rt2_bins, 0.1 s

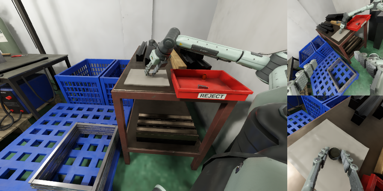R 569 -483 36, 60 -18 -78, -29 -96 0, 42. L 435 96 331, 36 -77 -52, -93 -25 -27, 116. Camera 135 -58 280, 63 -54 -56, -65 -76 0

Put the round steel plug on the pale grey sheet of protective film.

0 128 128 125 128 128 128 184 128 128 128 128 128 128 0
